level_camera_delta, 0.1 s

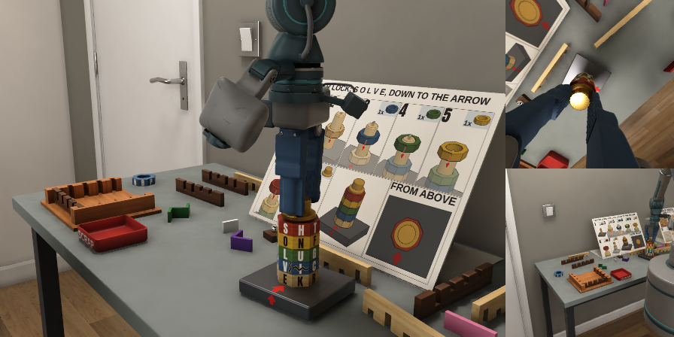R 53 206 648, -1 100 0, -49 -1 -87, 31. Base. Camera 340, 0 24 97, 100 0 0

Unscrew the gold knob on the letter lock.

R501500499500488499511 B500500500
